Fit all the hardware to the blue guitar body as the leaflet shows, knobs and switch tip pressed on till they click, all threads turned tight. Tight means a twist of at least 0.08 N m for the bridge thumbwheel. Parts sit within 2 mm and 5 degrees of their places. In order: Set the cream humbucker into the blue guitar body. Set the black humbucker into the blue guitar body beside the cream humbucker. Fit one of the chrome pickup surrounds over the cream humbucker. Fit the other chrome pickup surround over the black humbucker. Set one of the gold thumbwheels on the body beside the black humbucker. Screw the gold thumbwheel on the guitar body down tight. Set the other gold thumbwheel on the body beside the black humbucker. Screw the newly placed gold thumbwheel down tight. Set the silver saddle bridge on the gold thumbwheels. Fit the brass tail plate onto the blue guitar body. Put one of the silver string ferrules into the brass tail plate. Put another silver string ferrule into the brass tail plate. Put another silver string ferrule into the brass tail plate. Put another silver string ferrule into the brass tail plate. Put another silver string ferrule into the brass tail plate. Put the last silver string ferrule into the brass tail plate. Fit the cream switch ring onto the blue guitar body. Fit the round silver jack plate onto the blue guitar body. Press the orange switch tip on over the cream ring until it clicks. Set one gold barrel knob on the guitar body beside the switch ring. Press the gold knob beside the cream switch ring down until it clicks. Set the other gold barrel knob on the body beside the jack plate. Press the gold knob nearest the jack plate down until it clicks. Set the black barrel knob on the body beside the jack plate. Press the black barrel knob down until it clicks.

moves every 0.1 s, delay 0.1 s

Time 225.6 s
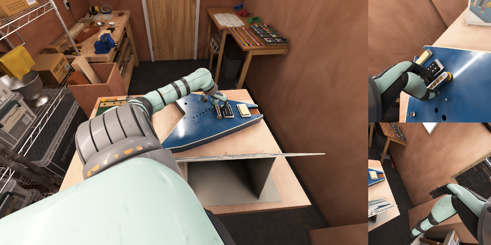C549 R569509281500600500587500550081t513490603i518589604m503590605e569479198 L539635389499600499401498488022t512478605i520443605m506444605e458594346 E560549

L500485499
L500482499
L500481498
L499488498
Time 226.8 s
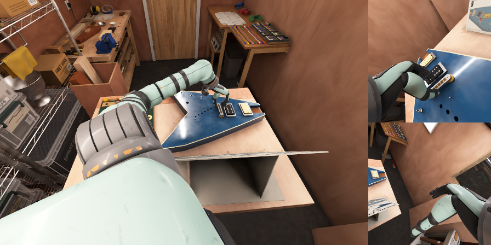C549 R568509281499600500587501550081t513490603i518589604m503590605e565479196 L537628388498600499401498488022t512478605i520443605m506444605e452590346 E560549

L492495495 B473503500
B487503500
B490509501
B482517501
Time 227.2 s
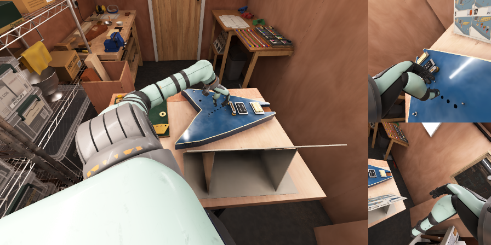C548 R570508281501600501587499550081t513490603i518589604m503590605e573480201 L542626390499600500401499488022t512478605i520443605m506444605e462591351 E560549

B475523500
B476523500
B483516501
hold
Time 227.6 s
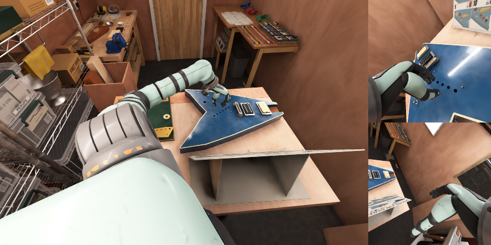C549 R568508281501600500587500550081t513490603i518589604m503590605e570479196 L539627388499600499401499488022t512478605i520443605m506444605e457590346 E560549

hold
hold
hold
hold
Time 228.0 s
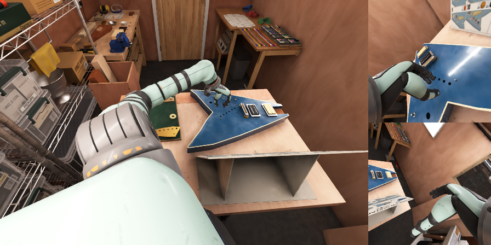C548 R571509281499600500587500550081t513490603i518589604m503590605e569480198 L540627389498600500401498488022t512478605i520443605m506444605e457591349 E560549

hold
hold
L491497499
hold
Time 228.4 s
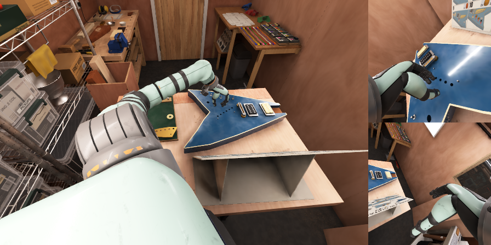C549 R568508281501600500587500550081t513490603i518589604m503590605e570479197 L539627389499600500401499488022t512478605i520443605m506444605e458590347 E560549

hold
R509500497 L498498497500492501500t500504500i500496500m500495500
L486498497500484500500t500510500i500490500m500490500
L479498497500481500500t500515500i500485500m500485500
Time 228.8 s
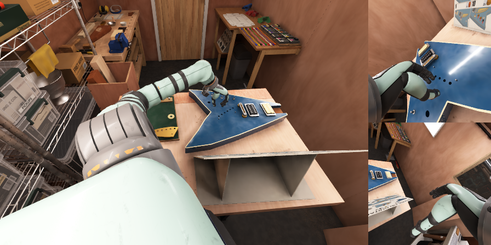C549 R569509281500600500587500550081t513490603i518589604m503590605e568479198 L536627389498600500403498476030t512482605i520440606m506439605e451590347 E560549

L476498497500481500500t500517500i500483500m500484500
L476498496501482499500
L479497496501482499500e482502490
L482497495500481500500e485502491
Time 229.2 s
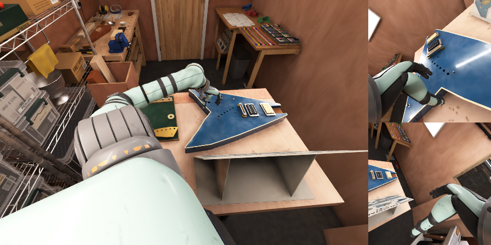C549 R569508281500600500587500550081t513490603i518589604m503590605e570479198 L527627388500600500414500450062t512498605i520423606m506424605e443590343 E560549

L482498494500481501500e485501491
L481499495500482501500e484502490
L480499495500482500500
L478498494500481500500
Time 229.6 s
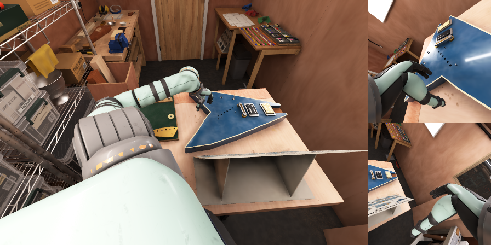C549 R569508281500600500587500550081t513490603i518589604m503590605e569479198 L518626386499600500431499427063t512499605i520423606m506423605e435590338 E560549

L476498494500481500500
L476498493500482501500
L477498492500482501500
L477498491500481500500
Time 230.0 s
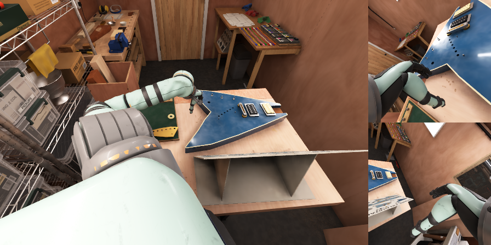C549 R569508281500600500587500550081t513490603i518589604m503590605e570479198 L508626383500600499454499411063t512499605i520423606m506423605e430591333 E560549

L476499490500481500500
L474499489501482501500
L472499487500482501500
R499499498 L468499483500481500500
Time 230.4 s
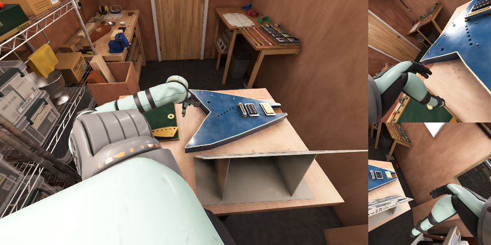C549 R569508281500600500587500550081t513490603i518589604m503590605e569479198 L496626379500600500481500402063t512499605i520423606m506423605e424592327 E560549

L464500479500482500500
L461500474500484501500
L460501470500486501500
L464504471500488501500
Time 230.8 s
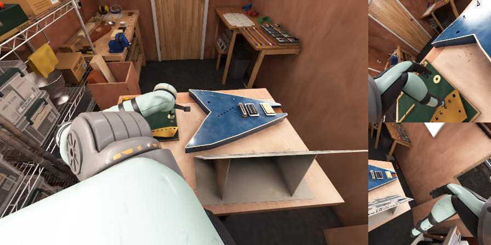C549 R569508281500600500587500550081t513490603i518589604m503590605e570479198 L480627369500600500506500400063t512499605i520423606m506423605e415593313 E560549

L469507475500491501500
L478512483500494501500
L488517490500496500500
L495516495
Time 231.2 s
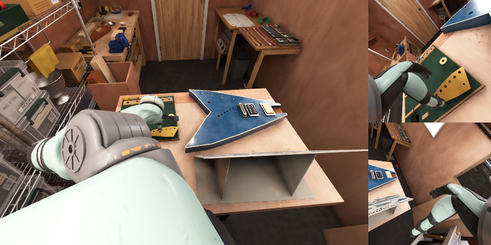C549 R569508281500600500587500550081t513490603i518589604m503590605e570479199 L470632361500600501517501401063t512499605i520423606m506423605e409593300 E560549

L499512498
L501505499
hold
hold
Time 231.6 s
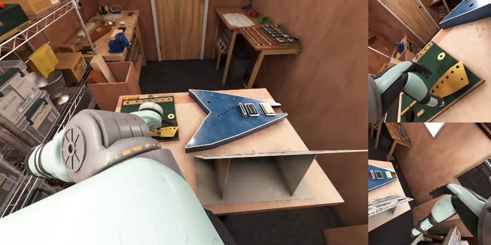C549 R569508281500600500587500550081t513490603i518589604m503590605e570479198 L469636361500600500517501401063t512499605i520423606m506423605e409594298 E560549

hold
hold
L501499500
hold
hold
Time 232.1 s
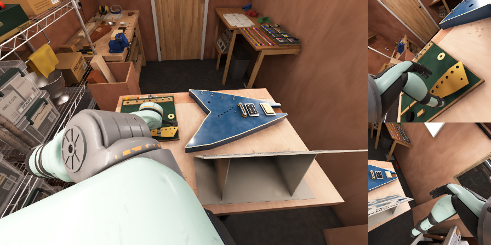C549 R569508281500600500587500550081t513490603i518589604m503590605e570479198 L469636361500600500517500401063t512499605i520423606m506423605e410594298 E560549

hold
hold
L507504501
L512510502499499500500
L512512502
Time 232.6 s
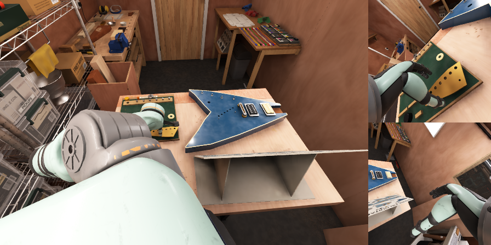C549 R569508281500600500587500550081t513490603i518589604m503590605e570479199 L472638362500600500518500402063t512499605i520423606m506423605e412597300 E560549

L509512502
L505511500
L502508499
L500506499
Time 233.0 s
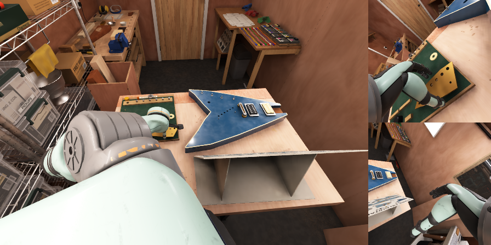C549 R569508281500600500587500550081t513490603i518589604m503590605e569479198 L474644362500600499518499402063t512499605i520423606m506423605e414599300 E560549

L500504499
hold
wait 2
Lt500496500i500504500m500505500
hold
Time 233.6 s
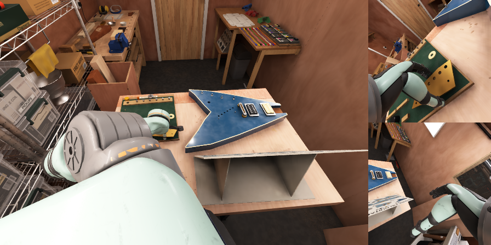C549 R569508281500600500587500550081t513490603i518589604m503590605e570479198 L474645362500600499518500402063t512499605i520423606m506423605e414600300 E560549

Li500504500m500505500
Lt500496500i500504500m500505500
Lt500496500i500504500m500505500
Li500504500m499500500
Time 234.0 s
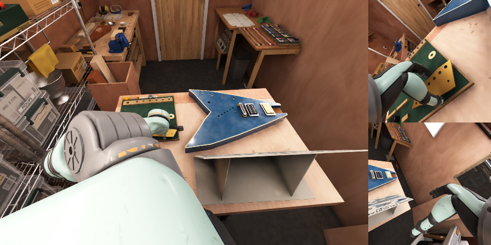C549 R569508281500600500587500550081t513490603i518589604m503590605e570479198 L474645362500600499518500402053t512495605i520428606m506429605e414600300 E560549

Lt500501500i500504500m500499500
Lt500498500i500501500m500502500
Lt501493500i500502500m500505500
Lt501489500i500503500m500506499
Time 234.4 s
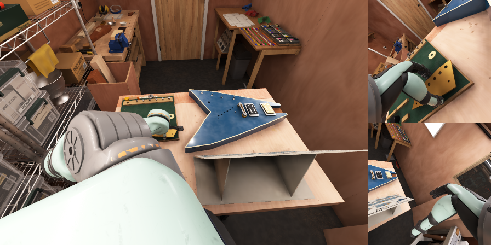C549 R569508281500600500587500550081t513490603i518589604m503590605e570479198 L474645362500600499518500402053t512495605i520430606m505430605e414600300 E560549

hold
Li499505500m500505499
L501497499
L501494499t500490499
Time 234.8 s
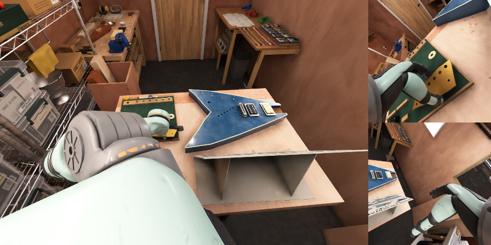C549 R569508281500600500587500550081t513490603i518589604m503590605e570479198 L474645362500600499518500402051t513493605i520430606m505431605e414600300 E560549

L500485499
L500473499e497494506
L504465503e502496513
L511463510500498500500e512503522
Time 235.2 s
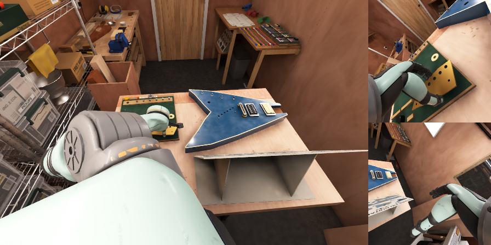C549 R569508281500600500587500550081t513490603i518589604m503590605e570479198 L474637362500600499518499402051t513493604i520430606m505431605e414598303 E560549

L520471520500496500500e524510532
L530484531500494501500e537515540
L536493538500493501500e545515542
L539496539500493500500e548512540
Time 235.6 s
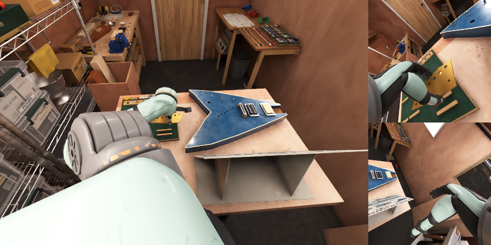C549 R569509281500600500587500550081t513490603i518589604m503590605e570479199 L484628373500600499525499403050t513493604i520430606m505431605e429604319 E560549

L541497535501493500500e550509535
L543496531501492500500e553507530
L546496524501492500500e556505525
L550498516501492500500e557504519
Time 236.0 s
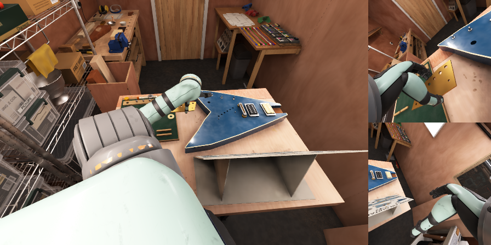C549 R569509281500600500587500550081t513490603i518589604m503590605e569479198 L502627388499600498536499407050t513493604i520430606m505431605e453607332 E560549

L552499509501492499500e558503512
L554499502501492499500e558501505
L553499495501492500500e556499501
L552500491501493500500
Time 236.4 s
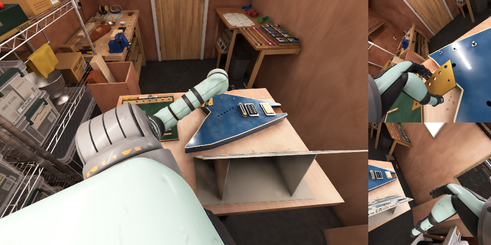C549 R569509281500600500587500550081t513490603i518589604m503590605e569479198 L525628392499600499547499412050t513493604i520430606m505431605e479608336 E560549

L549501490501494499500
L543502490501494499500
L533506492501495499500
L521512494
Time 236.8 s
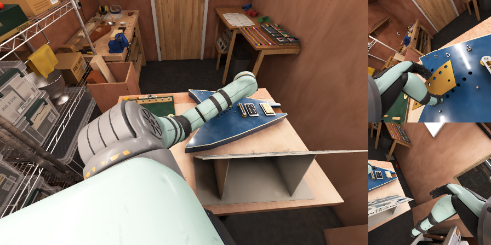C549 R569509281500600500587500550081t513490603i518589604m503590605e569479198 L545630389499600499556500417050t513493604i520430606m505431605e497605334 E560549

L511513496500499500500
L504511498
L501507498500500499500
hold
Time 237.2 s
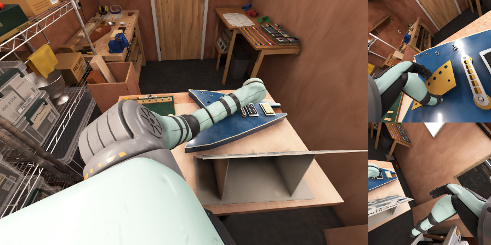C549 R568509281500600500587500550081t513490603i518589604m503590605e569479198 L550636388499600499558500418050t513493604i520430606m505431605e499604334 E560549

hold
hold
hold
hold
